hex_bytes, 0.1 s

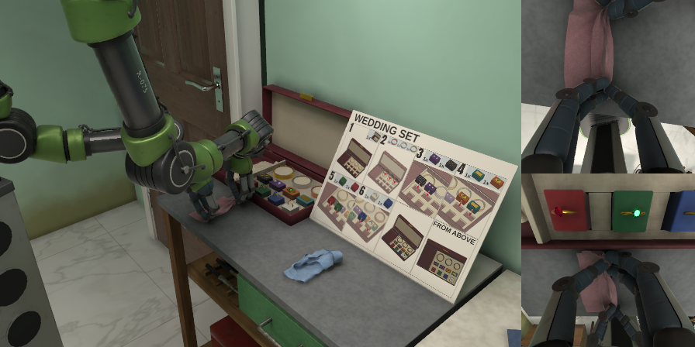R -83 692 1149, 0 100 0, 69 0 -72, 0, tips 0 -8 145, 12 5 146, -12 4 147. L -159 690 1070, 16 97 15, 69 0 -73, 0, tips 0 4 147, 12 -7 147, -12 -7 147. Camera 1514, -2 47 88, 100 4 0

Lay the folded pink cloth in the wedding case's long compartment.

7FB7EC76F8017FE7F2FFF8008008008008008008008008008177E57807FE8187FBFF3800800800800800800800800800
